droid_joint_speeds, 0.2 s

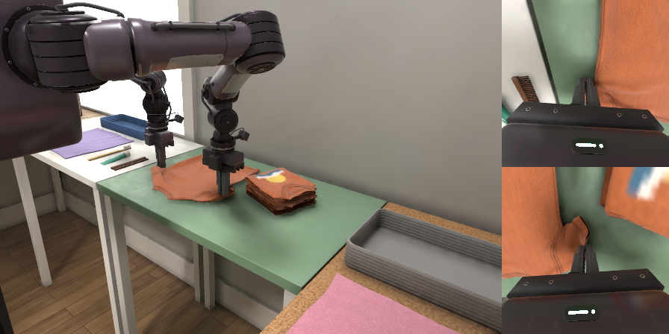R joints 95 28 -119 92 -63 3 149, 487 -138 32, 0 0 -100, 8 -100 0, 2. L joints 92 32 -120 84 -60 6 135, 521 183 16, 0 -3 -100, -15 -99 3, 3. Torso joints 733. Base. Camera -192 -777 482, 72 58 -38, 63 -78 2

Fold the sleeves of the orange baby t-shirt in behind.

[0.10, -0.07, 0.13, 0.07, -0.17, 0.07, 0.14, 0.99, -0.02, 0.11, 0.03, 0.05, 0.09, 0.04, -0.07, 0.99, 0.001, 0.000, 0.000, 0.00]
